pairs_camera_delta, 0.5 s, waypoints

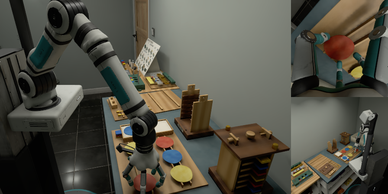R -2 307 761, 1 90 44, 97 -12 22, 85, tips 0 -51 146, 111 -36 131, 30 41 147, -30 41 146, -111 -36 131. Base. Camera 647, -1 -90 -44

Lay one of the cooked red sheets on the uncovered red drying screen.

position x=+0 y=+0 z=+0 rotation rx=+0.0 ry=-0.4 rz=-0.3 grip=-32 thumb thumb_x=+0 thumb_y=+13 thumb_z=-1 index index_x=-2 index_y=+0 index_z=+2 middle middle_x=-8 middle_y=-10 middle_z=-1 ring ring_x=+7 ring_y=-9 ring_z=-1 little little_x=+2 little_y=+1 little_z=+1 | base forward=+0 left=+1 turn_left=+0.0
